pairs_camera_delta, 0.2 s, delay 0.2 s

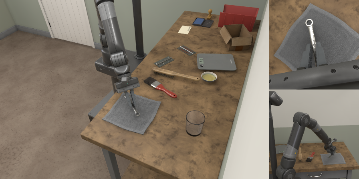R -11 69 1077, 27 95 18, -92 31 -23, 12. Camera 830, -8 -74 -67

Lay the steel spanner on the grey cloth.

position x=+3 y=+26 z=+23 grip=-11
